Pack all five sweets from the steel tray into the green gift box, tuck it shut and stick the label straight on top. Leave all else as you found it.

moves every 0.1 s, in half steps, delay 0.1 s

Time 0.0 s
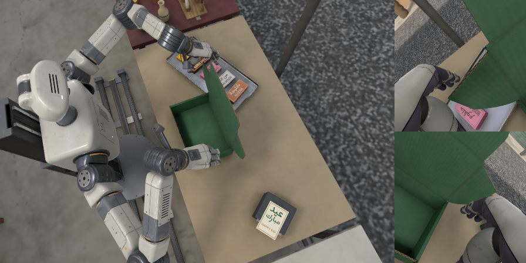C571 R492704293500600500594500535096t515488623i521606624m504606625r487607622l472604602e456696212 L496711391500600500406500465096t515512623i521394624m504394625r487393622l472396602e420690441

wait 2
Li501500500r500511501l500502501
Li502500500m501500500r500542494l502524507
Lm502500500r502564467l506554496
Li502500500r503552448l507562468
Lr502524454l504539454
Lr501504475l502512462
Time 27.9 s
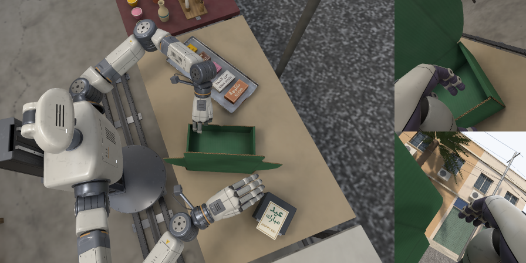C571 R528684267578545543542411518077t515500624i521592626m504593625r488594622l472595607e431685175 L493726339499600500503500600066t515493624i524412625m506412625r490460566l479461559e441696418

R449476480510530505500t500516501i500493501m500495500r500494500l500494502 L562496565499466506500e489496512
R450476477502530518500t500504500i500499500m500499500r500496500 L565498570498464504500e489498512
R455474474492524529500t501519499i500490500m500494500l500497501 L567498569498462504500e493494507
R459478472488516534500t500497499i500501499m500497500 L567500569498462504500
R461480468485504536500t500506500i500497500m500496500 L569498568499462506500
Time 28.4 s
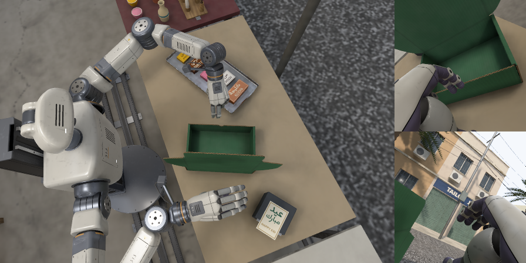C571 R516679261578557525557418507055t516516624i521584626m504588625r488587622l472589609e420676176 L509726355495600497472502596069t515495624i524411625m506411625r490460566l479461559e439696420

R460484466486494535500t499491500i500502500m500499500 L570498570499462506500
R460490466488480526500 L569498568499462506500
R463496471493470516500e430512490 L566500567498462504500e509492487
R473502479498462504500 L565506566499462503500
R483508485501460497500 L565512566500462504500
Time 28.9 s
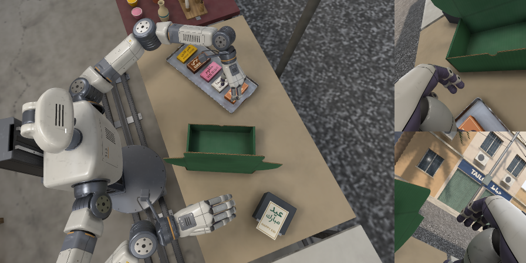C571 R506678254562572532568431525064t515507624i521586626m504587625r488587622l473589609e402674174 L526726372492599493442502582069t515495624i524411625m506411625r490460566l479461559e441695417

R493512488502462492500 L558528558499464506500
R499512491503464489500 L550542549498466504500
R504514500501462487500 L535550533499474503500
R509516506499462487500 L518544514501484502500
R507512507499474491500 L504528502
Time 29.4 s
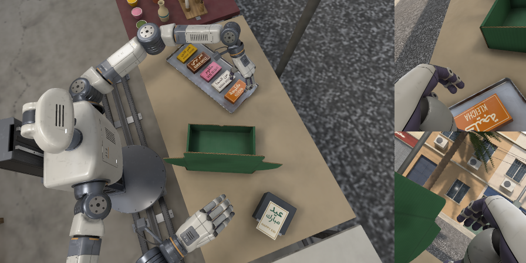C571 R506680253555566552550425543064t515507624i521586626m504587625r488587622l473589609e410698167 L536735383491599489424500565069t515495624i524411625m506411625r490460566l479461559e444699415

R502504506500488496500
L498500501
hold
hold
hold
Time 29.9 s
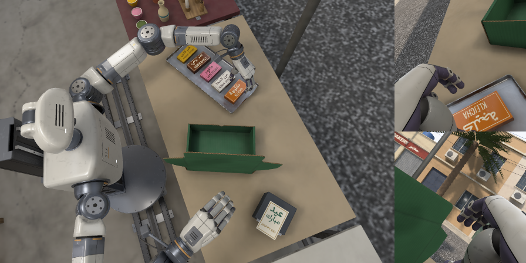C571 R506681254553565555546424545064t515507624i521586626m504587625r488587622l473589609e413701167 L536736383491599490424500564069t515495624i524411625m506411625r490460566l479461559e444700415

R507504503497492499500 L498520501
R513506506496486498500 L496542500e496516509
R520510509496482498500 L497560502e491522513
R521510511496480498500 L498560501e496522509
R522508512493482500500 L498552501
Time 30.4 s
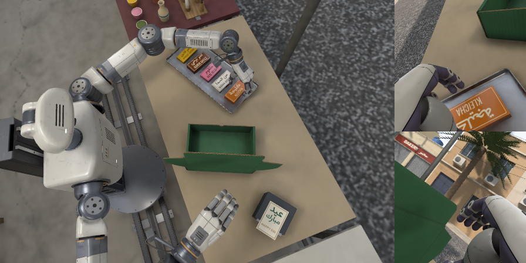C571 R509682255548565559539424552064t515507624i521586626m504587625r488587622l473589609e420706168 L536746383491599490423500564069t515495624i524411625m506411625r490460566l479461559e443704417

R527508516490484504500 L499540498t500493500i500505500m500505500
R532508517489486505500 L500524500
R535508518489486505500 Li500505500m500505500
R535506518488488507500 L500500500t499500500i500505500m500505500
R534506521488492510500 Lt500501500i500505500m500505500
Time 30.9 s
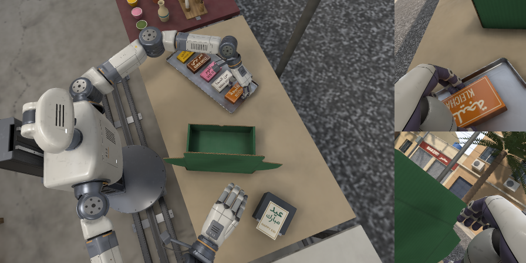C571 R516685260537572558535431564064t515507624i521586626m504587625r488587622l473589609e440715175 L535752383491599490424500565057t515489624i524417625m506417625r490460566l479461559e443707418

R534504521486494511500 Li500505500m500505500
R534504521486494511500 Li500505500m500505500
R527502516489496509500 Li500505500m500505500
R519502512491498508500 Lt500498500i500501500m501500500
R513502506493498504500 Lt500492500i500501500m500501500r500500499
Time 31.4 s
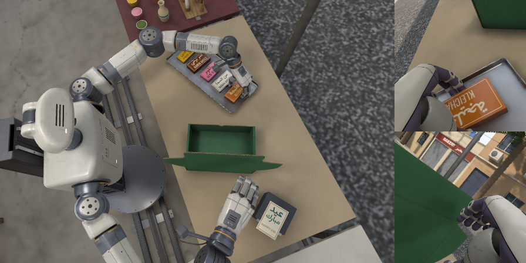C571 R523686264528581552537441572064t515507624i521586626m504587625r488587622l473589609e454715184 L536752383491599490424500564054t515492624i524423625m506423625r490460566l479461559e443707418

R511502507493498504500 L500500500t500486499i499503499m500502499r500500497l500500498
R509502504 Lt501485499i499506499m499505499
L500498500m500506498r500500497l501500497
L500484500t501486499i499508499m500508498r500500497l501499497
L500468500
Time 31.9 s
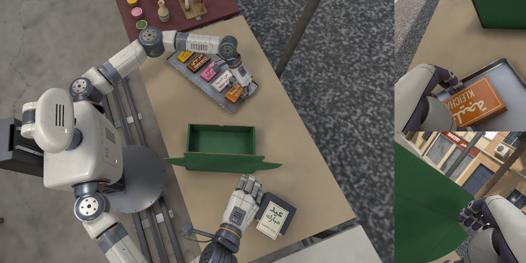C571 R525686265526583549538444574064t515507624i521586626m504587625r488587622l473589609e457715186 L535751383491599490424500565051t515488624i524422625m506422625r490460562l479461556e443706418

L500448500r500500497l500500498
L500440500r500500497l500500498
L499446498
L499460498m499507499r500499497l500499498
L500480500
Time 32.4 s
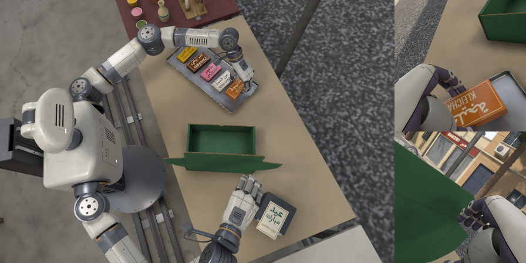C571 R525686265526583550538444574064t515507624i521586626m504587625r488587622l473589609e457715186 L535740383491599490424500565051t515488624i523423625m507422625r490460559l479460553e443702417

L501490502
Lr499499499l500499499
hold
hold
L496480490r500498499l500499499e497484499
L490460476e489472502
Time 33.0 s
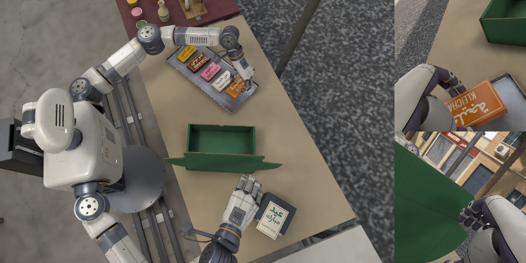C571 R525686265526583550538444574064t515507624i521586626m504587625r488587622l473589609e457715186 L535738383491599490424500564051t515488624i523423625m506423625r490458556l478459551e443700416

Re499494498 L477440453500494500500
L466440431500488500500
L456450412500480500500
L452468401500474500500
L448486395500470500500e480454506
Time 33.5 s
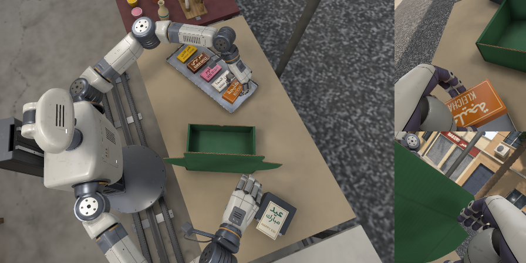C571 R525686265526583550538444574064t515507624i521586626m504587625r488587622l473589609e456714186 L528726368492599489418500557051t515488624i523423625m506423625r490457556l478458551e438691419

L449492393500468500500
L448496391498468501500
L448496391498468501500
L449498393498468501500e508442457
L449496393500466500500
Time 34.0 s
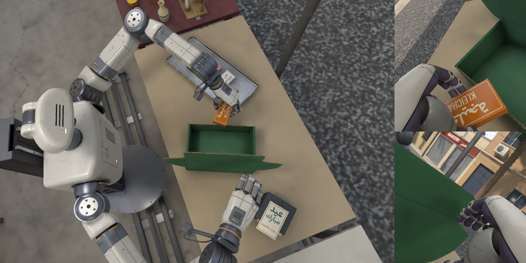C571 R525686265526583550538444574064t515507624i521586626m504587625r488587622l473589609e456714186 L516724341495599487406500533051t515488624i523423625m506423625r490457556l478458551e438678414

L448496391500466500500
L450502394500468500500t500486499i500507500
L461534416498474501500
L473570442498482501500e529494449
L486598471498490501500e530518469
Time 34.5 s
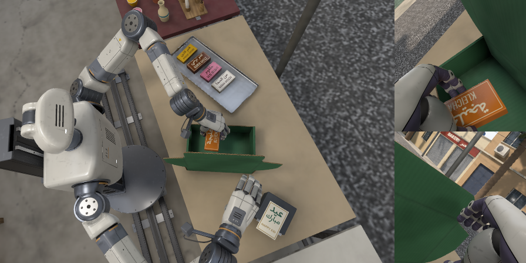C571 R525686264526583550538444574064t515507624i521586626m504587625r488587622l473589609e456714186 L505728317499599487400500508051t515488624i523423626m506423625r490457556l478458551e444669398

L495602492e528534485
L498592501
L501566502
L500546500
L500532500t500489499i500505499m500505499
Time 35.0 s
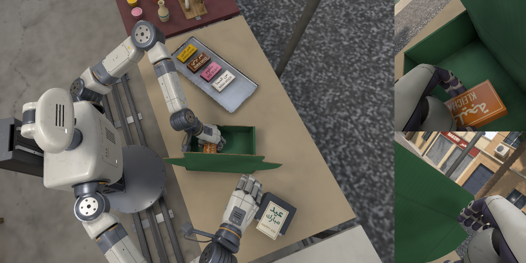C571 R525686265526583549538444574064t515507624i521586626m504587625r488587622l473589609e456714186 L504749314499599486400500506051t515488624i523423626m506423625r490457556l478458551e449677396

L500518500t500496500i500502500m500502500
Lt500501500i500499500m500499500
Lt500503500i500497500m500497500
Lt500505500i500495500m500495500
Lt500509500i500488500m500489500r500502504l500502504
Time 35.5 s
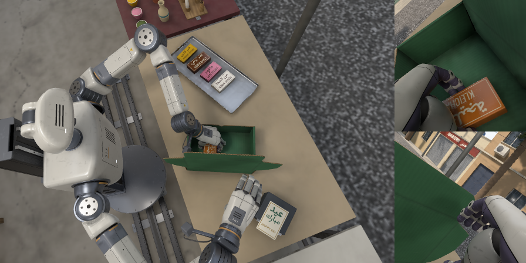C571 R525686265526583549538444574064t515507624i521586626m504587625r488587622l473589609e456714186 L504752314499599486400500506056t514491624i524421626m506420625r490457556l478458551e450678396

R498498501 Lt501506500i500491500m500491500r500501503l500501503
Lt501501500r500502507l501502506
Lm500499500r500501504
Lt500498500r500500504l500500503
L500496500r500500502l500500502
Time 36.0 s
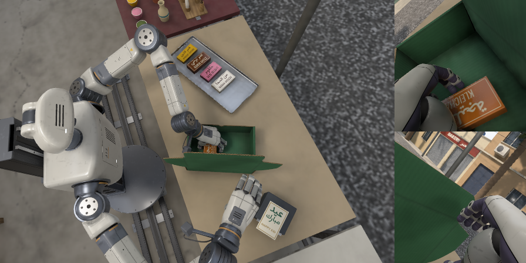C571 R525686265526583549538444574064t515507624i521586626m504587625r488587622l473589609e456714186 L504752314499599486400500506070t515496625i524411626m506411625r490459562l479460557e450678396

L500478500r500500502l500500502
L500454500r500500502e486470500
L500424500r500500502
L499404503r500501501
L502392511500502500500r500501501l501501501
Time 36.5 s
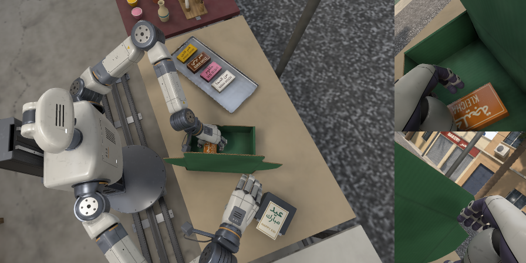C571 R525686265526583550538444574064t515507624i521586626m504587625r488587622l473589609e456714186 L504744314499599486400500506070t515495625i524411626m506411625r490459565l478460559e447673396

L505398527500506500500e464466525
L515432561500516500500
L520472596500524500500
L527498618500530500500
L529502621500530500500e459552585
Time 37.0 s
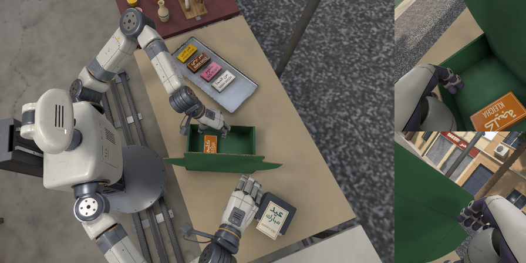C571 R525686264526583550538444574064t515507624i521586626m504587625r488587622l473589609e456714186 L506725328498599486402500517070t515495625i524411626m506411625r490460566l479461560e437673412

L527502618500530500500e462550571
L527502618500530500500e465548560
L526502616500532500500
L528502619500532500500
L528502619502532499500
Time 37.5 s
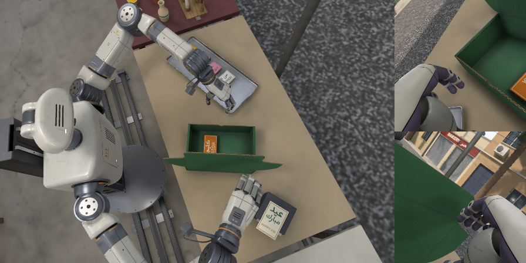C571 R525686265526583550538444574064t515507624i521586626m504587625r488587622l473589609e456714186 L513725358494599487409500542070t515495625i524411626m506411625r490460566l479461560e428686426

L526502616502532499500
L526504616503532501500e503532508
L525508614500530500500e512524500
L525526607500528500500e517524494
L520544589502524499500
